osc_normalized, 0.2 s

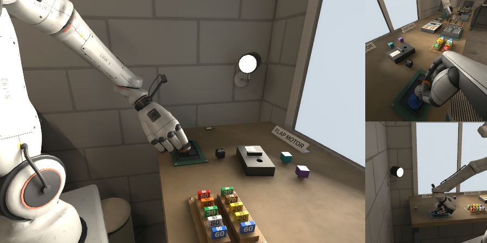R 488 114 43, 55 1 -84, -9 -99 -7, 6, tips 24 47 155, 25 87 157, 9 61 105, -14 57 94, -30 55 84. Base. Camera 192 -420 370, 44 82 -36, 88 -48 -1

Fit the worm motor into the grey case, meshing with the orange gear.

[0.108, 0.101, 0.075, -0.019, 0.033, -0.014, 0.91, 0.000, 0.000, 0.000, 0.000, 0.000, 0.000, 0.000, 0.000, 0.000, 0.000, 0.000, 0.000, 0.000, 0.000, 0.000, 0.000, 0.000, 0.000]
